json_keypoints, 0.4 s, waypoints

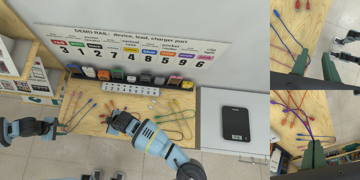R 479 -88 222, 5 42 -90, -99 14 1, 2. L 417 159 159, 6 -40 -91, -99 -14 0, 30. Base. Camera 388 -232 1123, 30 4 -95, 12 -99 0
{"right": {"points": [473.0, -138.8, 330.8, 489.7, -89.5, 222.1, 468.3, -86.5, 222.3]}, "left": {"points": [409.9, 207.0, 268.2, 392.4, 155.0, 158.5, 442.3, 162.2, 158.8]}, "base": [0.0, 0.0, 0.000]}

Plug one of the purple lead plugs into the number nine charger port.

{"right": {"points": [500.7, -141.5, 394.8, 516.4, -92.2, 286.1, 496.6, -89.4, 286.3]}, "left": {"points": [410.0, 207.1, 267.4, 392.4, 155.1, 157.7, 442.3, 162.4, 157.9]}, "base": [-0.2, 0.2, 0.000]}
